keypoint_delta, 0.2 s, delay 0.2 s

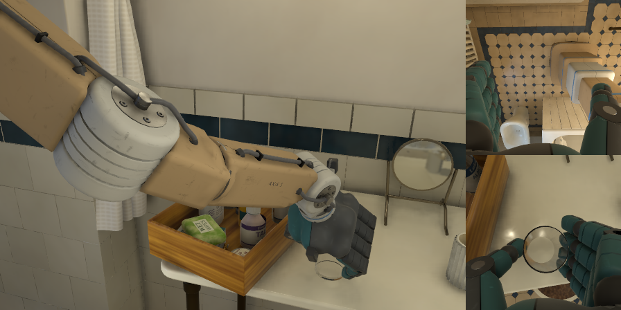R 199 521 734, 31 80 51, 90 -7 -43, 54, tips 0 -41 180, 43 38 183, 14 38 183, -14 38 183, -43 38 183. L -863 220 927, 0 100 0, 95 0 -31, 156, tips 0 97 180, 43 -93 183, 14 -93 183, -14 -93 183, -43 -93 183. Camera 600, 0 40 92, 100 0 0

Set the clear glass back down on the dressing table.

R499515501514499492487502505t500512498i500494499m500493498r500494499l500494499 L499500499501500501501500501
